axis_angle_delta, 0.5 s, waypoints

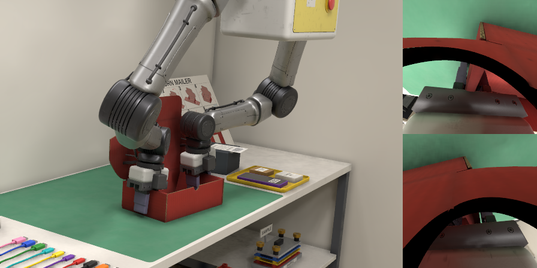R 221 -28 37, -1 -13 -99, -12 -98 13, 35. L 245 191 21, 2 13 -99, -12 -98 -13, 15. Camera -701 1506 546, 51 -84 -20, -85 -53 7

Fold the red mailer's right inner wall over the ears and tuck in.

right position: -0.1 -0.2 0.0; rotation: 0.99 -0.08 -0.12 0.1; gripper: 1.2
left position: -0.1 -0.3 0.0; gripper: 1.2
